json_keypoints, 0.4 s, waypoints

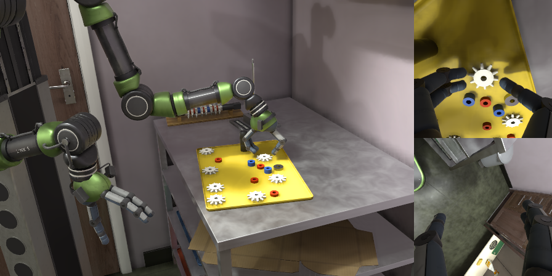R 304 -239 904, 57 -6 -82, 82 -7 57, 126, tips 0 -75 146, 12 74 147, -12 74 147. L 560 333 823, 0 0 -100, 97 -25 0, 50, tips 0 34 131, 12 -33 132, -12 -33 132. Base. Camera 699 -939 1435, -24 89 -39, 97 22 -7
{"right": {"points": [235.9, -232.0, 1002.2, 244.5, -233.3, 862.0, 363.9, -243.9, 945.6], "thumb": [0.0, -74.9, 145.6], "index": [11.5, 73.7, 146.7], "middle": [-11.5, 73.7, 146.7]}, "left": {"points": [560.2, 332.8, 943.3, 594.3, 324.1, 823.3, 526.2, 341.5, 823.3], "thumb": [0.0, 34.4, 130.9], "index": [11.5, -32.7, 132.1], "middle": [-11.5, -33.2, 132.5]}, "base": [0.0, 0.0, 0.000]}

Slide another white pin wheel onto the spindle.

{"right": {"points": [236.1, -230.9, 1002.9, 243.9, -233.2, 862.7, 363.9, -242.6, 945.6], "index": [11.5, 73.6, 146.8], "middle": [-11.5, 73.6, 146.8]}, "left": {"points": [560.8, 334.1, 925.3, 594.1, 325.2, 805.3, 527.2, 342.3, 805.3], "thumb": [0.0, 32.4, 130.4], "index": [11.5, -31.8, 131.7], "middle": [-11.5, -32.3, 132.0]}, "base": [0.2, 0.2, 0.000]}
